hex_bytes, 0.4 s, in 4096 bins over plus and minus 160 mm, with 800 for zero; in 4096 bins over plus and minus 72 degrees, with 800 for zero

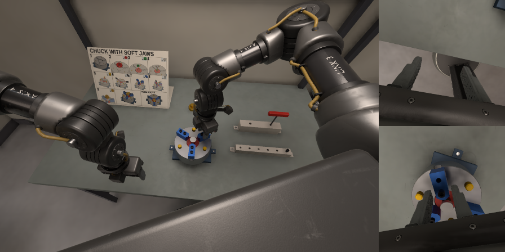R 58 558 349, -1 100 2, 42 2 -91, 33. L -199 538 162, 0 100 0, 100 0 -9, 69. Base. Head -17 56. Camera 1510, 0 83 56, 100 0 0

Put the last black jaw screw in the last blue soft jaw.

BACA207EC800800800B288008008008008008005E5800800800800800
